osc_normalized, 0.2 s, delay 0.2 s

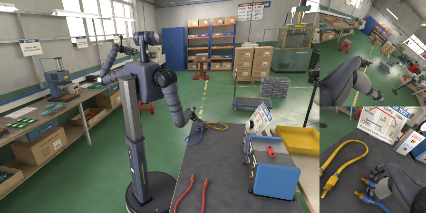R 493 -161 16, 19 8 -98, 48 -87 3, 28, tips 15 25 124, 23 69 125, 6 68 125, -10 40 66, -21 39 59. L 227 433 712, 87 -40 -31, -40 -91 4, 96, tips 15 12 123, 21 -106 124, 4 -106 125, -13 -107 122, -28 -104 102. Base. Camera -612 -1141 867, 51 77 -38, 82 -57 -6

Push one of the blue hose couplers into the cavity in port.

[0.000, 0.000, 0.000, 0.000, 0.000, 0.000, 0.73, 0.007, 0.059, -0.013, -0.003, -0.036, -0.011, 0.001, -0.034, -0.011, 0.000, -0.001, -0.014, 0.002, -0.002, -0.011, 0.000, 0.000, 0.000, 0.000, 0.000, 0.000, -1.00, 0.000, 0.000, 0.000, 0.000, 0.000, 0.000, 0.000, 0.000, 0.000, 0.000, 0.000, 0.000, 0.000, 0.000, 0.000, 0.000, 0.000, 0.000]
